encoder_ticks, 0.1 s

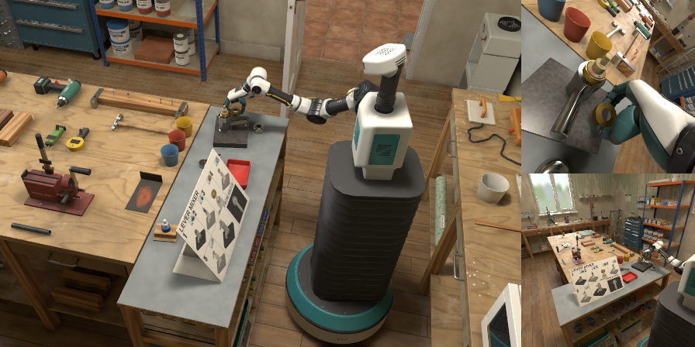R joints 31 32 86 29 -79 2, 569 -441 90, 0 1 -100, 100 -8 0, 42, tips 16 18 124, 24 75 125, 6 75 125, -10 43 56, -22 42 51. Torso joints 371. Base. Camera 431 1444 1607, 0 -70 -72, -100 -3 2
2406,2408,3024,2380,1144,2072,42,16,18,124,24,75,125,6,75,125,-10,43,56,-22,42,51,371,0,0,2048

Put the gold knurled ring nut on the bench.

2375,2386,3022,2328,1175,2122,27,17,40,119,23,64,123,6,65,123,-10,43,56,-21,41,52,371,0,0,2048
